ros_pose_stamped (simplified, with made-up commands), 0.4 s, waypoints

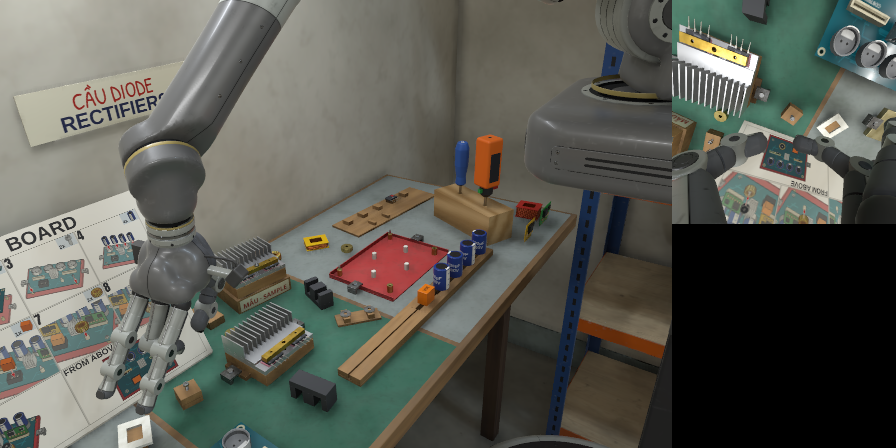R 516 468 100, 11 3 -99, -27 96 -1, 30, tips 0 -32 157, 30 125 157, 0 21 160, -30 124 157. Base. Camera -41 796 570, 56 -70 -44, -80 -60 -7
pose: {position: {x: 0.5157, y: 0.4681, z: 0.1005}, orientation: {x: -0.135, y: 0.989, z: 0.005, w: 0.057}}
gripper: {position: 0.0301}
thumb: {thumb_x: 0.0000, thumb_y: -0.0323, thumb_z: 0.1574}
index: {index_x: 0.0303, index_y: 0.1246, index_z: 0.1569}
middle: {middle_x: 0.0000, middle_y: 0.0211, middle_z: 0.1605}
ring: {ring_x: -0.0303, ring_y: 0.1242, ring_z: 0.1572}
base: {forward: 0.0000, left: 0.0000, turn_left: 0.000}

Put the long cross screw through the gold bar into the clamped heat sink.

pose: {position: {x: 0.5264, y: 0.4851, z: 0.0770}, orientation: {x: -0.156, y: 0.985, z: 0.011, w: 0.070}}
gripper: {position: 0.0202}
thumb: {thumb_x: 0.0000, thumb_y: -0.0255, thumb_z: 0.1579}
index: {index_x: 0.0303, index_y: 0.1249, index_z: 0.1565}
middle: {middle_x: 0.0000, middle_y: 0.0179, middle_z: 0.1595}
ring: {ring_x: -0.0303, ring_y: 0.1245, ring_z: 0.1570}
base: {forward: -0.0001, left: 0.0000, turn_left: 0.001}
